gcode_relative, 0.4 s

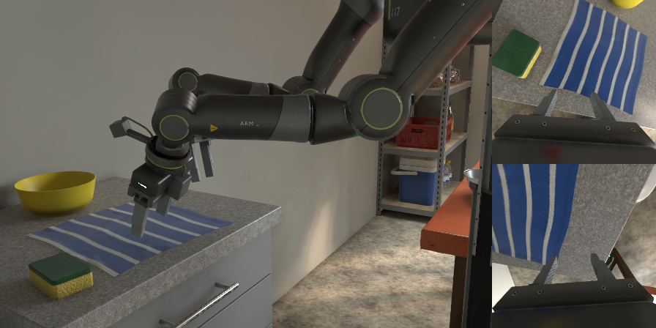R 545 -189 82, -13 19 -97, -51 -86 -10, 65. L 661 76 79, 25 -39 -88, -57 -80 19, 65. Camera 635 858 351, -17 -96 -23, -98 19 -3

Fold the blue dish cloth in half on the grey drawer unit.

T1 G91 G1 X-4.6 Y69.2 Z-22.7 A1.2 B6.7 C-11.8 S33.9
T2 G91 G1 X33.3 Y2.0 Z-18.7 A-4.2 B-13.3 C-4.6 S33.9
